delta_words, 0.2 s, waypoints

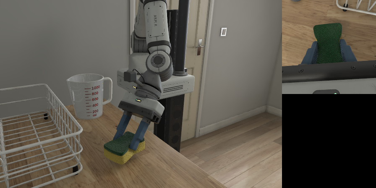R -35 298 490, -40 77 -50, -78 0 63, 46. Camera 352, 0 33 94, 100 -2 0

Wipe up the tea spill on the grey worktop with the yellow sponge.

R right 1 up 2 away 22 cw 1 close 1
